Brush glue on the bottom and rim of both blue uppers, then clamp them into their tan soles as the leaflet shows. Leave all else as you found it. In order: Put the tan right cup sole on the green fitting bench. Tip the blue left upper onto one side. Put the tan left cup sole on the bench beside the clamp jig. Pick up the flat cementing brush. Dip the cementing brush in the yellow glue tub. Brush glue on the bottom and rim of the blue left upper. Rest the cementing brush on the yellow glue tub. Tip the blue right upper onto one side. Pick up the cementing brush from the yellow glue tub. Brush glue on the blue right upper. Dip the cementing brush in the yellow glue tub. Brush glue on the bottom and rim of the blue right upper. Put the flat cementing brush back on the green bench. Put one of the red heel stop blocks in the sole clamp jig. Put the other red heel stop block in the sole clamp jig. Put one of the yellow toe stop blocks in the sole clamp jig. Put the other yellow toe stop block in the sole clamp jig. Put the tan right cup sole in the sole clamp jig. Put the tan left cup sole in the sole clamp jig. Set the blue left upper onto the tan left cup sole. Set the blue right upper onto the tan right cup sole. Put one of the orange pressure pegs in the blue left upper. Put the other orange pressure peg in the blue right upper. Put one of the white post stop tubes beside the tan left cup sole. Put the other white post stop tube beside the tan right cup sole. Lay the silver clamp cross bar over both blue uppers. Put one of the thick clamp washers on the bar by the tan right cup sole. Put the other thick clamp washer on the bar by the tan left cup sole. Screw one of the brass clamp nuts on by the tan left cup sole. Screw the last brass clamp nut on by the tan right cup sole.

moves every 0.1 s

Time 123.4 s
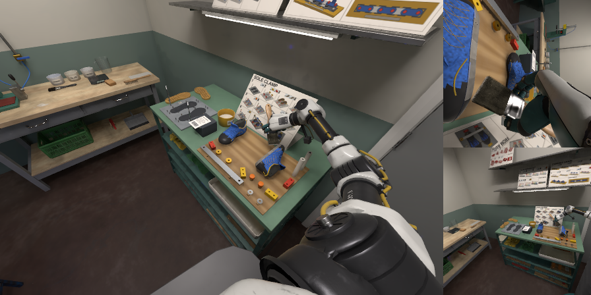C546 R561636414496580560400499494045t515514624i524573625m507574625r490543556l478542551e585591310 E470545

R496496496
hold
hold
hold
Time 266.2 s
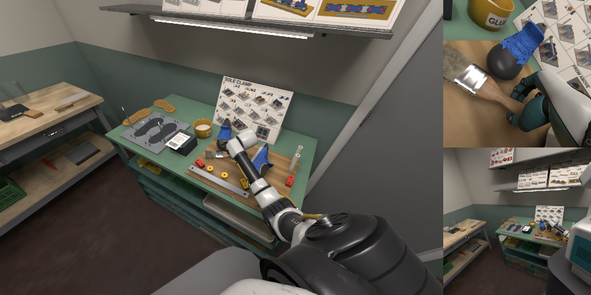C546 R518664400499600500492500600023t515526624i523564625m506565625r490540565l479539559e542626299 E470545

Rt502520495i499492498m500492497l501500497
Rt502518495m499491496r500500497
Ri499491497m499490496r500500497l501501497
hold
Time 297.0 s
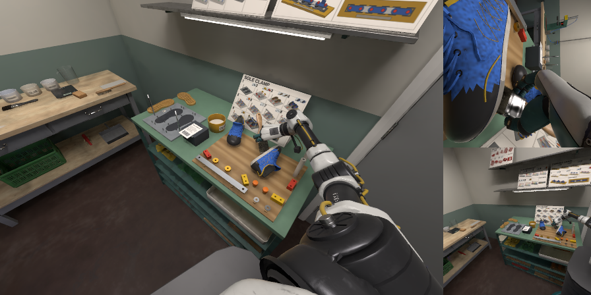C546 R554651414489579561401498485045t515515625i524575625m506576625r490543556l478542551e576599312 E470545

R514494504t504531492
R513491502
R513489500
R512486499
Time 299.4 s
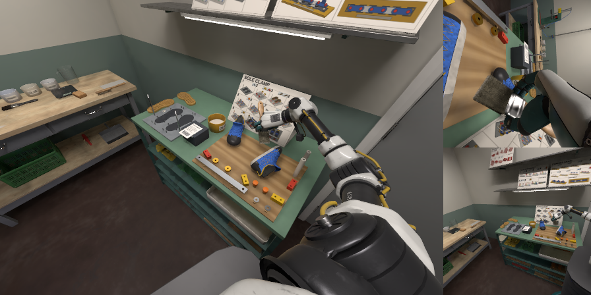C546 R550632412492582557400495495045t516516625i524575625m506576625r490543556l478542551e585592309 E470545

R489499501490521506500
R485499501488526509500
R483498501487530512500
R481497501487533514500
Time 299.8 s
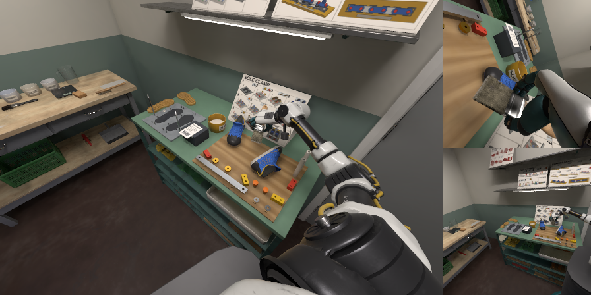C546 R544633413500590543407484534045t516516625i524575625m506576625r490543556l478542551e583597308 E470545

R480497500488533514500
R479498500489533515500
R480499500490534516500
R482501500491535516500
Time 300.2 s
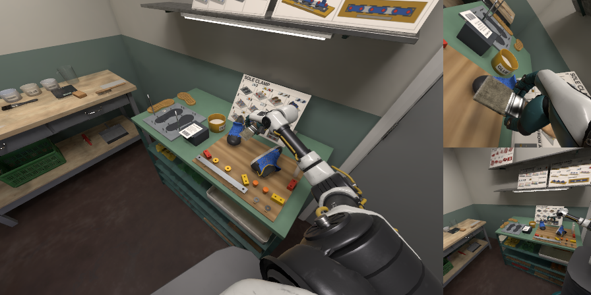C546 R536633413497596528440475576045t516516625i524575625m506576625r490543556l478542551e576606306 E470545

R484501499492534515500
R485501498493534514500
R486502497493536514500
R486502497494536514500
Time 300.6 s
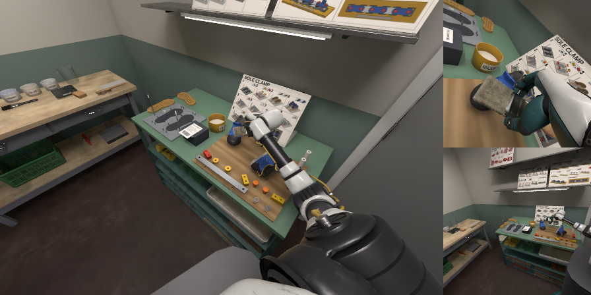C546 R530634412488597522490477597045t515516625i524575625m506576625r490543556l478542551e564615305 E470545

R486501496495536514500
R487502495495536513500
R488501494496536513500
R487501493496536513500
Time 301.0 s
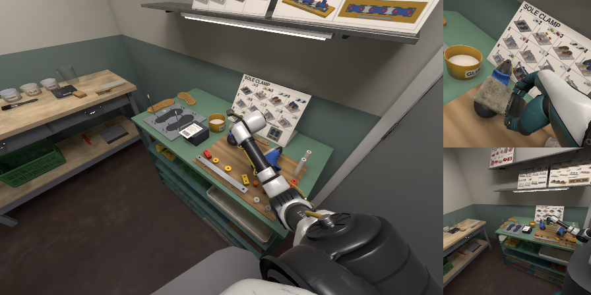C546 R525635411480595524543486589045t515516625i524575625m506576625r490543556l478542551e548621304 E470545

R486501492497536514500
R485501493497536514500
R484501493497535514500
R483502493497535514500
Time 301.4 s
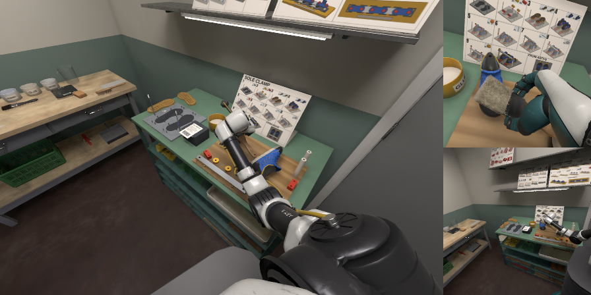C546 R519636409475591532582502557045t515516625i524575625m506576625r490543556l478542551e532622306 E470545

R483503494497536515500
R483503494498536514500
R483502494498536513500
R483502494499535512500
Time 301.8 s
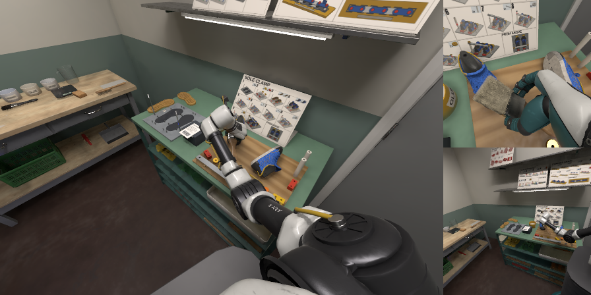C546 R512638407477587543597522508045t515516625i524575625m506576625r490543556l478542551e519617309 E470545

R483501494500535511500
R485501494500531508500
R488500495500526506500
R492499495500519504500
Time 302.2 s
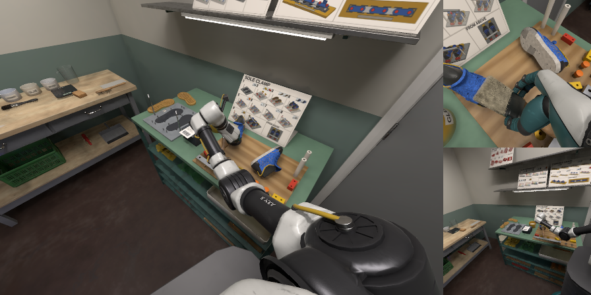C546 R507639406487585551589532469045t515516625i524575625m506576625r490543556l478542551e510610314 E470545

R494499496499513503500
R497498497499507502500
hold
hold
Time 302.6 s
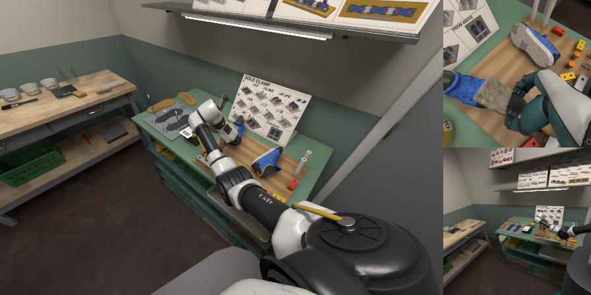C546 R506639405490585551585534460045t515516625i524575625m506576625r490543556l478542551e508608315 E470545

hold
hold
R495496494499497497500
R489495488498494493500
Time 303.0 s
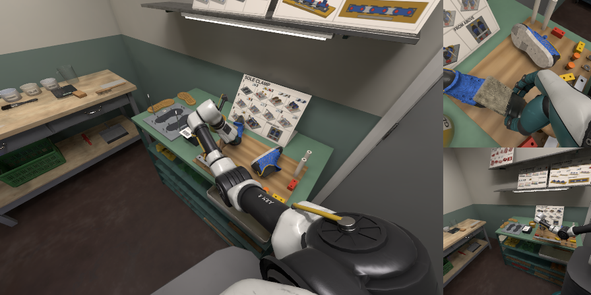C546 R504639404491586550587531463045t515516625i524575625m506576625r490543556l478542551e507608315 E470545

R482494480497490489500
R477494475497488485500
R474494472496488484500
R474495473496489485500
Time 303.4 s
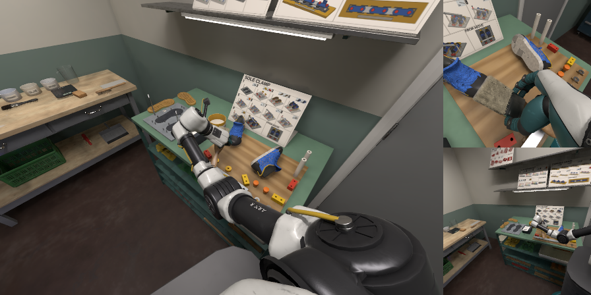C546 R496637394501590544597511476045t515516625i524575625m506576625r490543556l478542551e499611307 E470545

R479497478496490488500
R486497484497493492500
R493497491499497496500
R497498495500499498500
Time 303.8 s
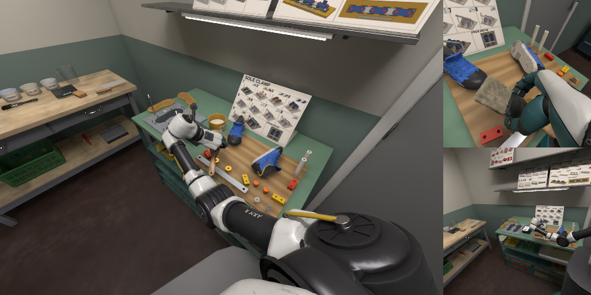C546 R491637389506591542599500485045t515516625i524575625m506576625r490543556l478542551e494612302 E470545

hold
R500498499
hold
hold
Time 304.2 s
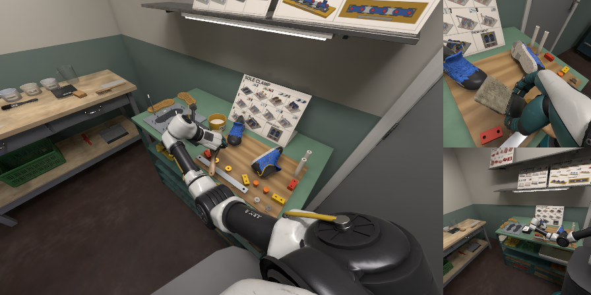C546 R491637388507591542599500485045t515516625i524575625m506576625r490543556l478542551e494612302 E470545

hold
B505502500
B514505499
B523509498
